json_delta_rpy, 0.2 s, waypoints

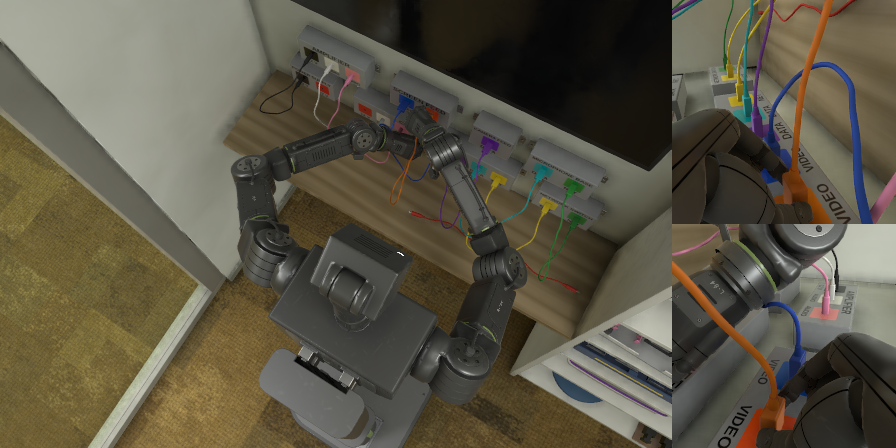R 597 139 1146, 74 2 -67, -4 100 -1, 8, tips 13 25 104, 13 53 106, 6 38 54, -8 36 48, -18 34 44. L 597 158 995, 74 -9 -67, 14 99 3, 7, tips 14 -26 104, 13 -54 106, 6 -38 53, -8 -36 47, -19 -35 43. Base. Camera -109 -155 2504, 25 24 -94, 53 -85 -7

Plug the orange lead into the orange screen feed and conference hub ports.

{"right": {"position": {"x": 7.0, "y": -2.1, "z": -3.9}, "rotation": {"roll": -0.1, "pitch": 0.1, "yaw": 1.1}, "grip": 0.00, "thumb": {"thumb_x": -0.1, "thumb_y": 19.7, "thumb_z": -6.9}, "index": {"index_x": 2.5, "index_y": -19.4, "index_z": -7.0}, "middle": {"middle_x": 0.0, "middle_y": 0.0, "middle_z": -0.9}, "ring": {"ring_x": 0.0, "ring_y": 0.4, "ring_z": -1.3}, "little": {"little_x": 0.2, "little_y": 1.0, "little_z": -0.4}}, "left": {"position": {"x": 7.4, "y": 2.1, "z": -2.9}, "rotation": {"roll": 1.3, "pitch": 0.1, "yaw": -1.9}, "grip": 0.00, "thumb": {"thumb_x": -0.8, "thumb_y": -19.7, "thumb_z": -7.0}, "index": {"index_x": 3.9, "index_y": 20.0, "index_z": -7.0}, "middle": {"middle_x": 0.0, "middle_y": 0.0, "middle_z": -0.1}, "ring": {"ring_x": 0.0, "ring_y": -0.1, "ring_z": -0.3}, "little": {"little_x": 0.2, "little_y": 0.0, "little_z": 0.1}}, "base": {"forward": 0.3, "left": 0.0, "turn_left": 0.0}}
